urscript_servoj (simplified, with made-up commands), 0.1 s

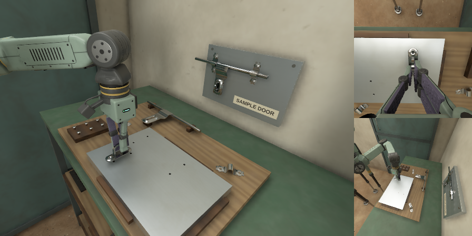R joints -82 99 73 127 73 97 127, 575 105 87, 1 0 -100, -9 100 0, 4. Torso joints 591. Camera 423 -295 406, 56 66 -49, 78 -62 6
servoj([-1.4313, 1.7228, 1.2791, 2.2221, 1.2757, 1.6985, 2.2200])
rq_move(247)
set_torso([0.591])

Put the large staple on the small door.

servoj([-1.4291, 1.7224, 1.2842, 2.2231, 1.2781, 1.7007, 2.2226])
rq_move(255)
